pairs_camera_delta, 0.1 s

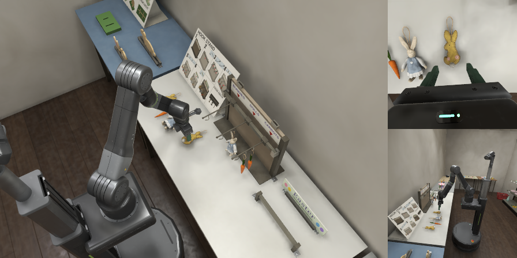R -44 22 1634, 9 49 87, 51 72 -46, 69. Base. Camera 1456, -4 -56 -83

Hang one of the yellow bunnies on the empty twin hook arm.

position x=-6 y=-1 z=+4 rotation rx=-3.7 ry=-1.4 rz=+2.0 | base forward=+0 left=+0 turn_left=+0.0
